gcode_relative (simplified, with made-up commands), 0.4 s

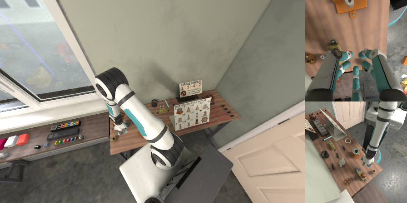R 484 83 120, 1 0 -100, 0 100 0, 34, tips 0 -25 147, 23 -8 146, 15 20 146, -15 20 146, -23 -8 146. Base. Camera 2 137 1008, 49 -42 -76, -65 -76 0

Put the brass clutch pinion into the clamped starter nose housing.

G91 G1 X16.4 Y82.7 Z-10.9 A0.0 B0.0 C0.0 S34.2
